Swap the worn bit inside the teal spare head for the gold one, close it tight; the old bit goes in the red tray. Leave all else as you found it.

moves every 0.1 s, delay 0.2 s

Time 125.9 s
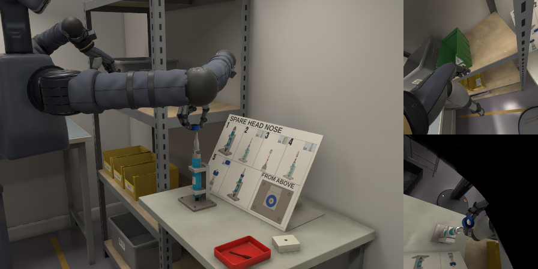C514 R494564537499600500405500470026t515525624i524566625m506567625r490543556l478541551e498526475 L410537596500600500429500429096t515512623i521394624m504394625r487393622l472396602e337504636

hold
hold
hold
R500503500500496500500e500496503
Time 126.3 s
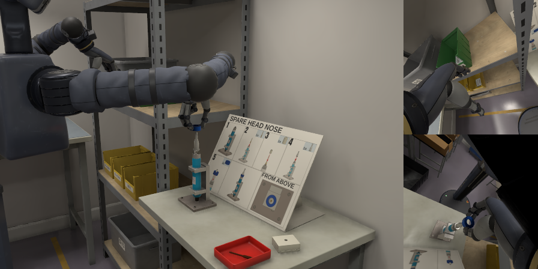C514 R495566540500600500407500463026t515525624i524566626m506567625r490543556l478541551e498525479 L410537596500600500429500430096t515512623i521394624m504394625r487393622l472396602e337504636

R500508499500492500500e500494505
R500512500500488500500e499492505
R500515500500486500500e499492507
R500518500500483500500e499494509
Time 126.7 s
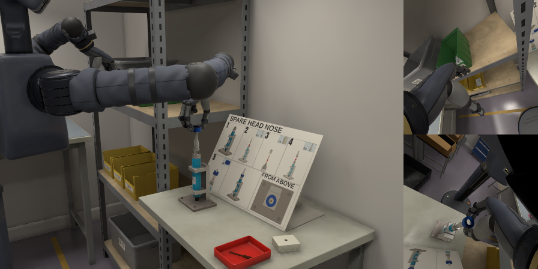C514 R495567540500600500410500457026t515525624i524566626m506567625r490543556l478541551e498524479 L410537596500600500429500430096t515512623i521394624m504394625r487393622l472396602e337504637

R500519500500482500500e499495510
R500519500500483500500e499495511
R500517500500484500500e499496510
R500513500500486499500e499497507
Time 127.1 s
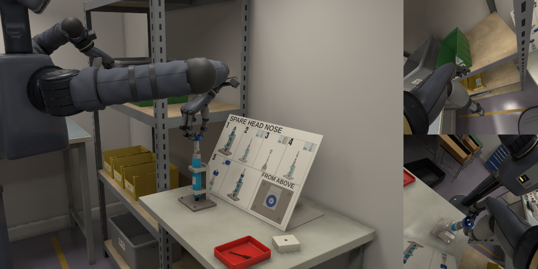C514 R495575540500600500422500437026t515525624i524566626m506567625r490543556l478541551e498521483 L410537596500600500429500429096t515512623i521394624m504394625r487393622l472396602e337504636

R500510500500488499500
R500509500500491500500
R500507500500492500500
R500503500500495500500
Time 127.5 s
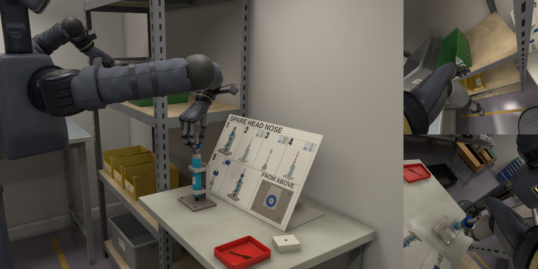C514 R495581540501600500437501422026t515525624i524566626m506567625r490543556l478541551e497520487 L410537596500600500429500429096t515512623i521394624m504394625r487393622l472396602e337504636

Rt502514497i499493498m500493498
Rt501511497i499494498m500494498
Rt501509498i500495499m500495499
R500501500500501500500
